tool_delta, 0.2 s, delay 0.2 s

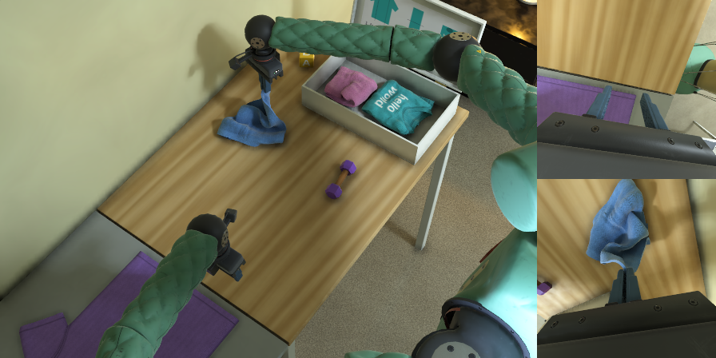R -69 1534 1410, 1 100 0, -62 1 79, 3. L -157 1518 822, 12 98 13, 80 -2 -61, 51. Base. Camera 1670, -3 81 58, 100 4 0

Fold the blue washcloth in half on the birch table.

R524472424499500494498 L500500500 B500500500
